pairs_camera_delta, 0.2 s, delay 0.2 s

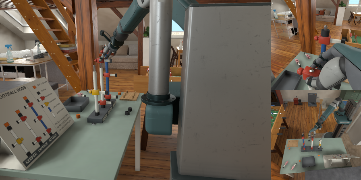R -202 -185 1207, -63 71 30, 13 -28 95, 17, tips 16 29 124, 22 61 125, 4 60 125. Base. Camera 504, 0 -96 -28

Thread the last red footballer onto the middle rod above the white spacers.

position x=+1 y=+26 z=+8 grip=-15 thumb thumb_x=+1 thumb_y=+14 thumb_z=-4 index index_x=+0 index_y=-7 index_z=-2 middle middle_x=+0 middle_y=-7 middle_z=-3 | base forward=+0 left=+0 turn_left=+0.0
